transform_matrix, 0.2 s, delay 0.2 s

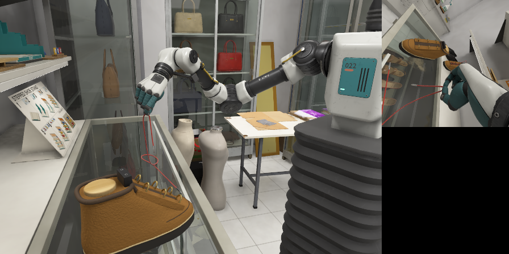R 546 -405 230, 39 -16 -91, 65 75 15, 0, tips 17 40 108, 19 51 108, 7 45 63, -10 43 56, -22 41 51. Base. Camera 891 319 446, -56 -77 -31, -81 59 0
matrix: -0.656 0.645 0.393 0.546 0.642 0.750 -0.159 -0.405 -0.397 0.148 -0.906 0.230; gripper: 0.000; thumb: 0.017 0.040 0.108; index: 0.019 0.051 0.108; middle: 0.007 0.045 0.063; ring: -0.010 0.043 0.056; little: -0.022 0.041 0.051
base: 0.000 0.000 0.000

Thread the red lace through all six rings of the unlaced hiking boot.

matrix: -0.754 0.400 0.521 0.575 0.399 0.909 -0.120 -0.405 -0.522 0.117 -0.845 0.256; thumb: 0.022 0.064 0.088; index: 0.025 0.029 0.089; ring: -0.010 0.043 0.055; little: -0.021 0.041 0.051
